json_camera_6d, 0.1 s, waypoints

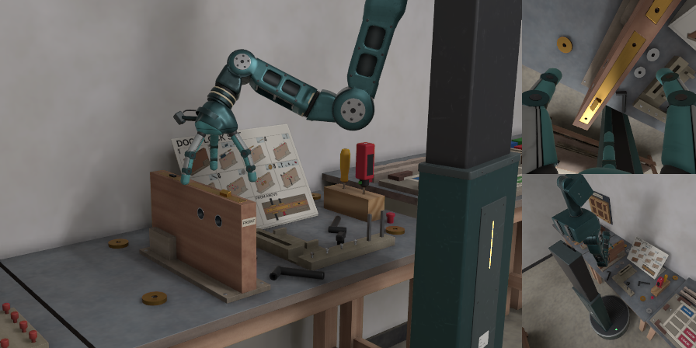R -98 -3 1479, 0 97 23, 78 -15 61, 148, tips 0 -84 152, 73 42 153, -73 42 152. Base. Camera 592, 0 -97 -23
{"arm": {"position": [-0.098, -0.003, 1.479], "rotation": [-0.631, -0.179, 0.755, 0.776, -0.147, 0.614], "gripper": 0.148, "thumb": [0.000, -0.084, 0.152], "index": [0.073, 0.042, 0.153], "middle": [-0.073, 0.042, 0.152]}, "base": [0.000, 0.000, 0.000]}

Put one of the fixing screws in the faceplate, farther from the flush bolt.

{"arm": {"position": [-0.096, -0.004, 1.480], "rotation": [-0.624, -0.172, 0.762, 0.781, -0.144, 0.607], "gripper": 0.148, "thumb": [0.000, -0.079, 0.152], "index": [0.071, 0.041, 0.153], "middle": [-0.071, 0.041, 0.152]}, "base": [0.000, 0.000, 0.000]}
